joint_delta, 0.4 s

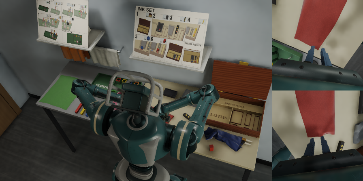R joints 91 9 -118 121 60 -74 35, 325 -3 56, 30 0 -95, 95 -8 30, 22. L joints 83 59 -116 137 45 -70 0, 336 208 56, 30 0 -95, -95 -3 -30, 22. Torso joints 430. Base. Camera -568 -419 1512, 56 36 -75, 39 -91 -15

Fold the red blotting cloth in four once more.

R521540521504559519443503 L522485531490593482510500 B500500500
